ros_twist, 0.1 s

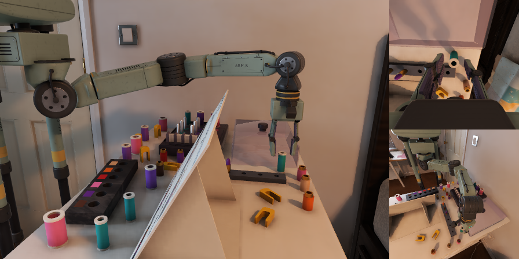R 883 98 76, 0 0 -100, 100 4 0, 45. Base. Camera 775 -753 377, -17 94 -28, 98 18 -1

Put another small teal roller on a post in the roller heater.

twist: {linear: {x: 0.006, y: -0.003, z: -0.057}, angular: {x: 0.00, y: 0.00, z: 0.00}}
gripper: {position: 0.045}
cmd_vel: {linear: {x: 0.000, y: 0.000}, angular: {z: 0.00}}
